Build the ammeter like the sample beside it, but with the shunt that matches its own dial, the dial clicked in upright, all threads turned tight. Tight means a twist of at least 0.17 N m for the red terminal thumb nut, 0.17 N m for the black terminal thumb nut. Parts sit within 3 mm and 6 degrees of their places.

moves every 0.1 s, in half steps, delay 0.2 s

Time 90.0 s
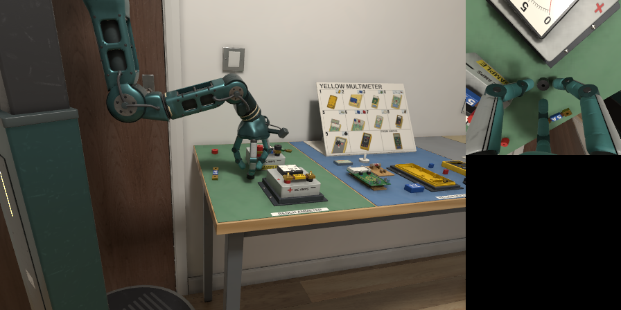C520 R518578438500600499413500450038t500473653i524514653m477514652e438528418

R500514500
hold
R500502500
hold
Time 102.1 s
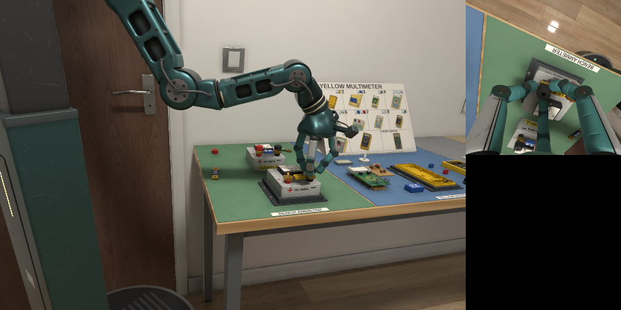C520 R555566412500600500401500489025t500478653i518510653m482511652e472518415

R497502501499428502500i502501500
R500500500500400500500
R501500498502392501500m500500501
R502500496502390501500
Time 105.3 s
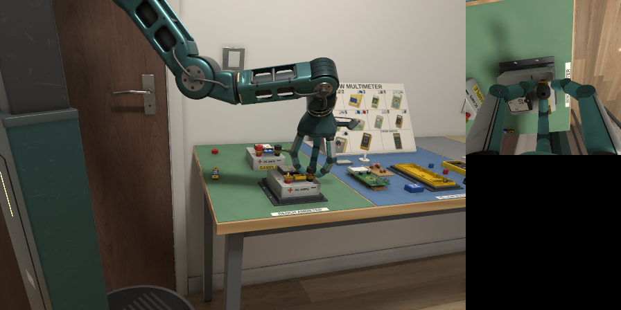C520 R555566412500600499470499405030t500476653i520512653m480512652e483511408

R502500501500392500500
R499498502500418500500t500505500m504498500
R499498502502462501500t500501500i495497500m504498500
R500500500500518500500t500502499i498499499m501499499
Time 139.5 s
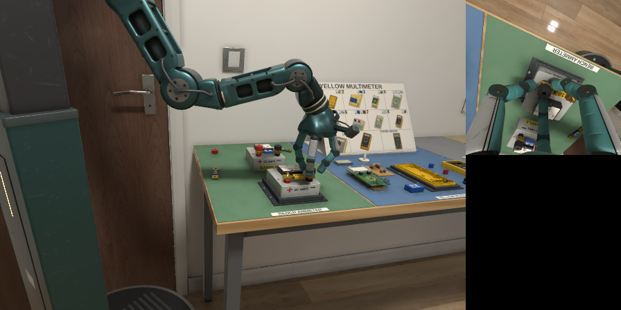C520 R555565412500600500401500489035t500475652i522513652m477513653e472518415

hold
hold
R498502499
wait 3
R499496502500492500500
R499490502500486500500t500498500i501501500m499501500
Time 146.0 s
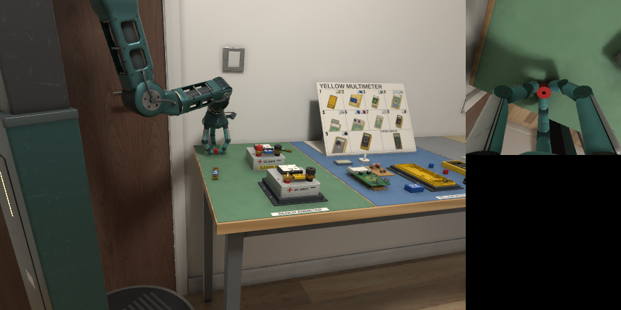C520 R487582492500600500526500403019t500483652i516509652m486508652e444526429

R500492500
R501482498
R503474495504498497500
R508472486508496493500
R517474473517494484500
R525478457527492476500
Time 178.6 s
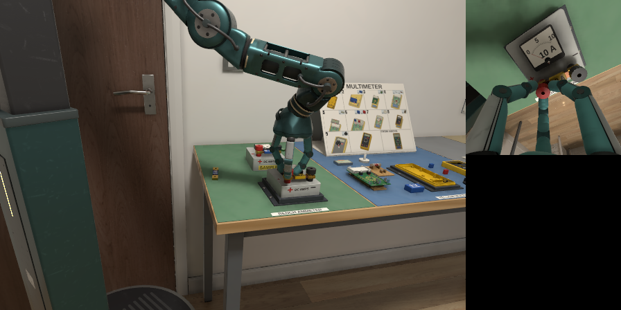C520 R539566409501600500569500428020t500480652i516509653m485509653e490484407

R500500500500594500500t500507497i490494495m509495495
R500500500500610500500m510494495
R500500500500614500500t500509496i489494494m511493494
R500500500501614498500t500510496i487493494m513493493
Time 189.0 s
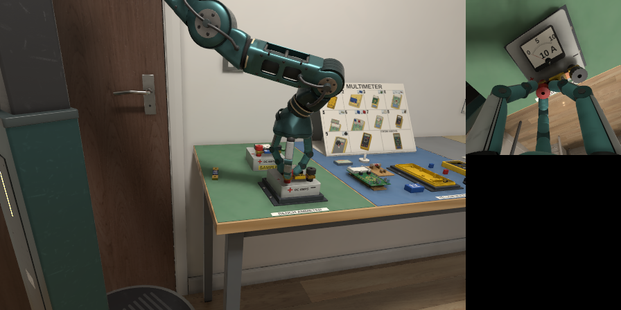C520 R539566409501600500569500428021t500481652i516509652m484509653e490484407

R500498500500608500500
R500498500500612500500t500514493i481489489m519489489
R500498500501614498500t500516492i479488487m521488487
R499498502501614498500t500518491i477487485m523487485
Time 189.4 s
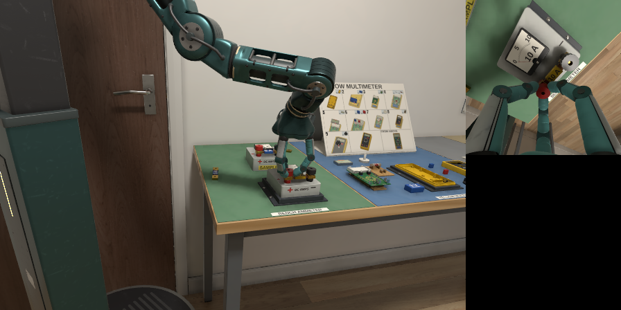C520 R539566409500600500524500403018t500482651i515509651m485509652e481492406

R499498502500614500500t500519490i476486484m525486484
R499498502500612500500t500515492i480489487m520488487
R499498502501610498500t500506497i492495496m508495496
R499498502501606498500t500499500i501500500m499500500
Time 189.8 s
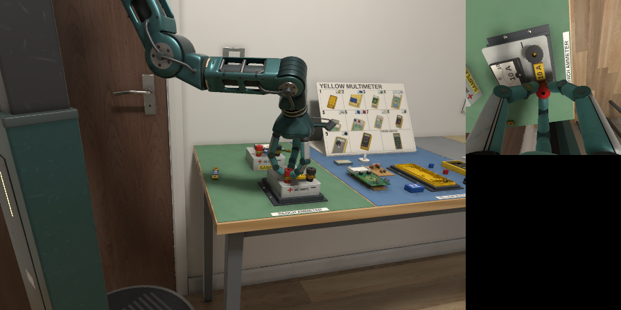C520 R539566408499600499436499423018t500483651i515508651m485509652e463502411

R502498501499572497500t500499500m499501500
R502498501499530497500t500498500i501501500m499501500
Rt500498500i501501500m499501500
Rt500497500i501501499m499501499
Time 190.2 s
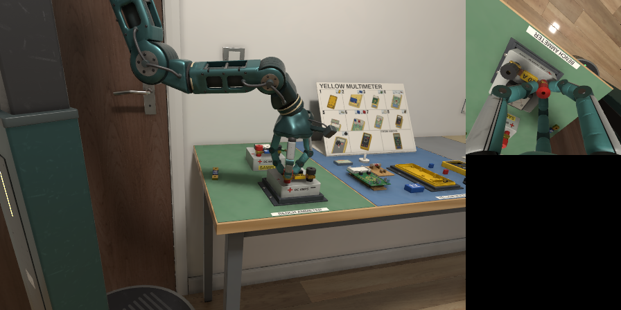C520 R539566409500600500404500472022t500481652i517510652m483510652e457504414

R500502500499500502500t500499500
hold
R497500501499486502500
R497500501500452500500
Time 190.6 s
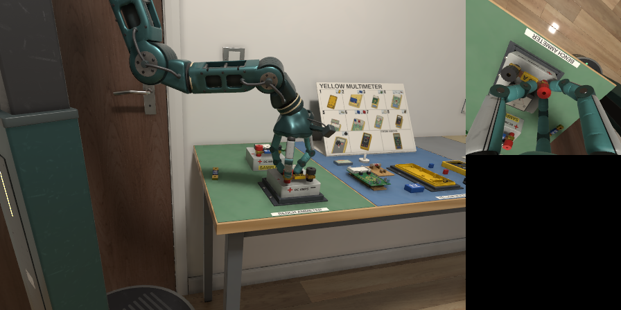C520 R539566409501600499403500475026t500479652i518510651m481511652e457504414

R498500499500422500500t500499501i501501501m499501501
R501500498500408500500
R501500498500408500500t500498501i502501501m498501501
R503500499502408501500
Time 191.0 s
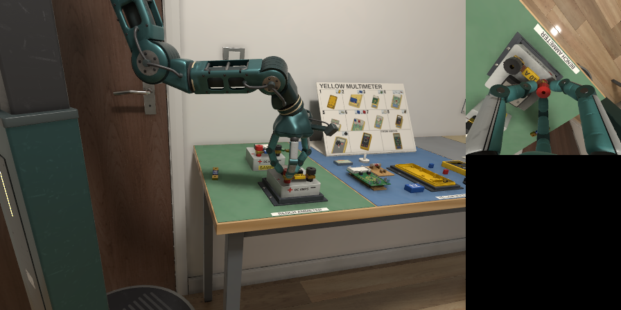C520 R539566409500600499415500447026t500479652i518511651m481511652e459503412

R503500499502408501500
R503498499500408500500t500499500
R500500500500408500500t500505500i497498500m504498500
R500500500500408500500i496498500
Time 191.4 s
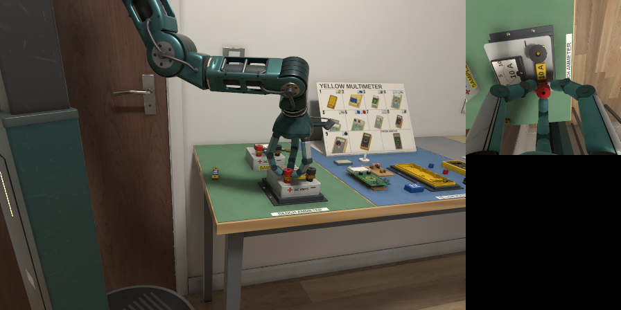C520 R539566409500600500468500405029t500477653i520511652m480512652e470499408

R500498500500422500500t500506500m505497500
R500498500500456500500t500501500i496498500m505497500
Ri496498500m501500500
Rt500503498i498499499m503498498
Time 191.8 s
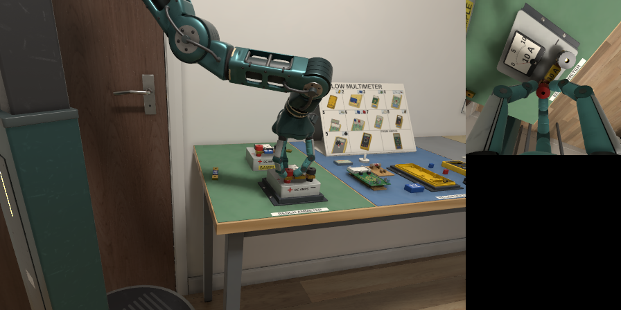C520 R539566409501600500531500405022t500481653i517510652m483510653e482491406

R500500500500514500500t500512495i488493494m513492493
R500500500500550500500t500518491i481489488m521488487
R500500500500580500500t500517492m520489488
R500500500500592500500m519489489
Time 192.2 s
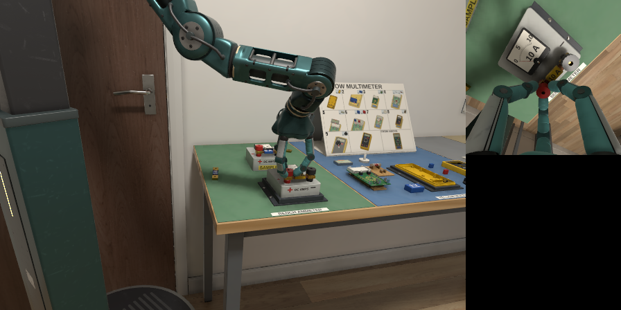C520 R539566409500600500529500404019t500482652i516509652m484509652e480492406

R500498500500592500500t500515493
R499498502500592500500
R499498502500592500500t500516492i481489488m520488488
R500498500501592498500t500515493i482490489m519489489
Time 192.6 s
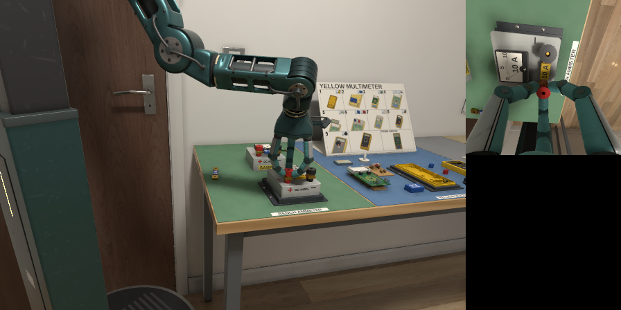C520 R539566408500600500464500407018t500483652i515509652m485509652e468500409

R500498500501592498500
R500498500498592499500t500517491i480488487m521487486
R502498501498578499500t500519490i477487485m524486485
R502498501501544498500t500521488i475485482m526485482
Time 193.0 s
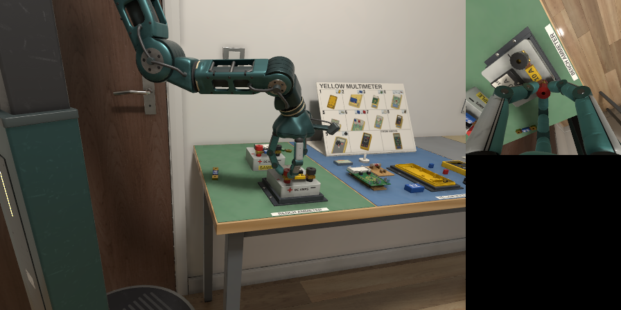C520 R539566408500600500418500442018t500483652i515509652m485509652e460503412

R502498501501516498500i475485483
Rt500521489
hold
Rt500513494i484491491m517490491
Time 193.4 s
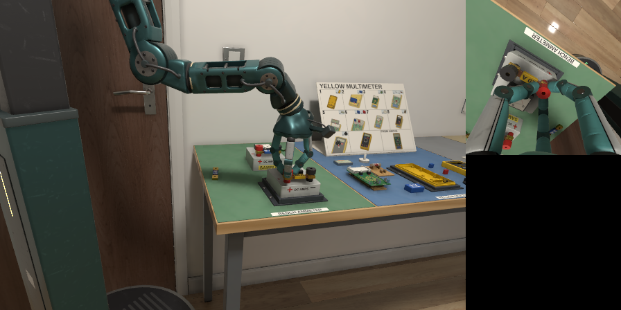C520 R539566409501600500403500475018t500483652i515509652m485509652e456504414

Rt500502499i497498499m503498499
Rt500499500i501500500m499500500
Rt500499500i501501500m499501500
Rt500498499i501501499m499501499
Rt500497499i501501499m499501499
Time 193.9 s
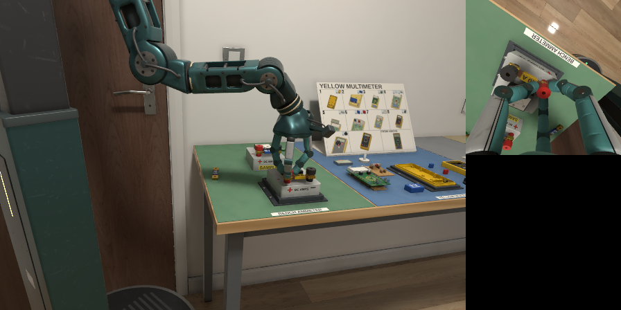C520 R539566409501600500403501475021t500482652i517510653m483510653e457504414

Rt500494500i505503499m495503499
Rt500494501i505503500m495503500
hold
Ri502501501m499501501
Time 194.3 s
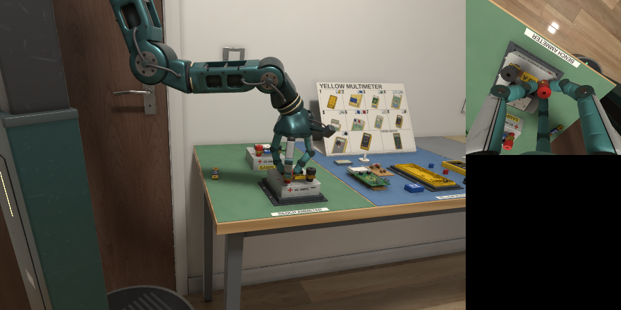C520 R539566409501600500403501475026t500479652i519511652m481511652e457504414

hold
hold
R498492499t500495500i503502500m496502500
R498484499t500490500i508505500m491505500
R496476500500496496500t500488500i510506500m490506500
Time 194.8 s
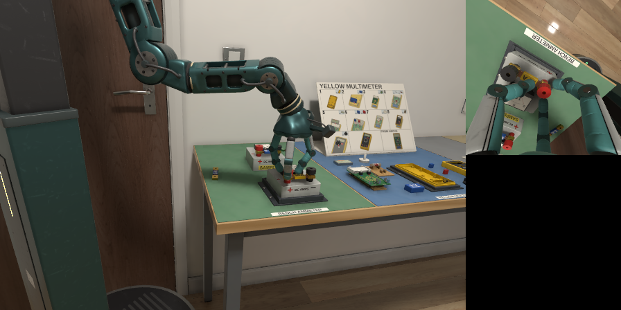C520 R539566409501600500403500475035t500475653i523513653m478513653e457504414

R491472500498490490500
R482462500496482482500
R471450498495474475500
R461436502493472467500
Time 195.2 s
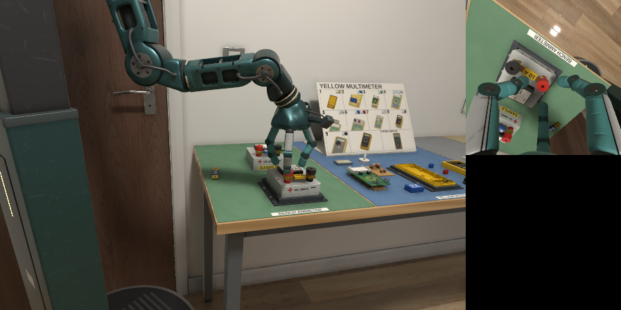C520 R538559408508600499405507468058t500462653i533519653m468519653e451506414

R455428503491474461500
R460432506490478459500
R468444505491484461500
R478460504494492469500
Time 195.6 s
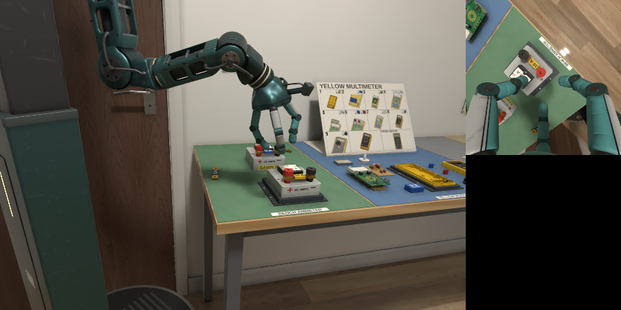C520 R531546409531595497416526452059t500462653i533519653m467519653e437508416

R486476501497496480500
R495488502498498490500
hold
hold
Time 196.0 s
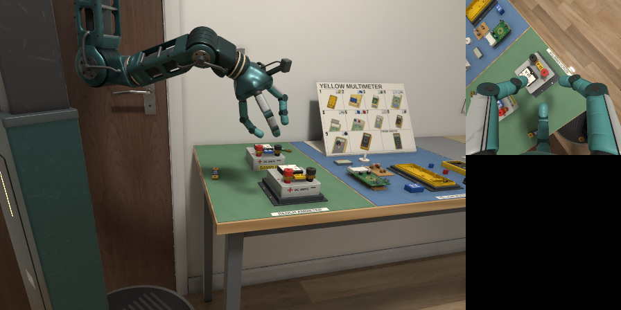C520 R527538410549587496426540446059t500462653i533519653m467519653e423507420

hold
hold
hold
hold
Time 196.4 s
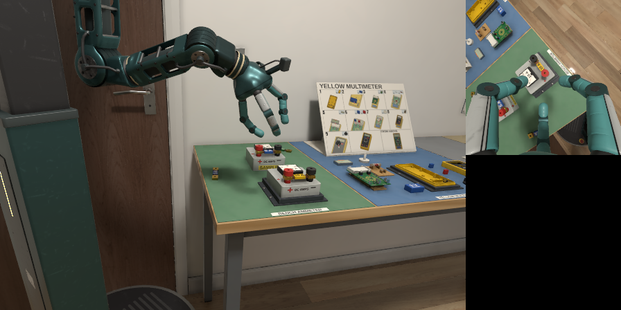C520 R527538410550587496426540446059t500462653i533519653m467519653e422507420

hold
hold
hold
hold
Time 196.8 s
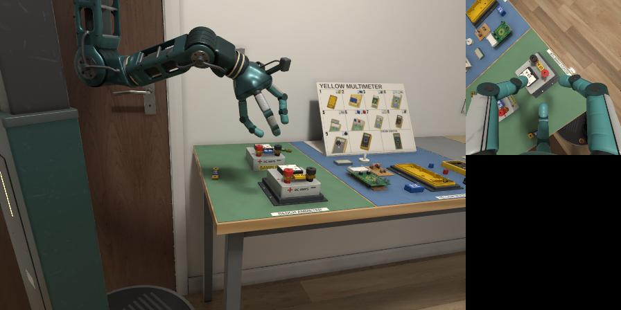C520 R527538410550587496426540446059t500462653i533519653m467519653e422507420

done
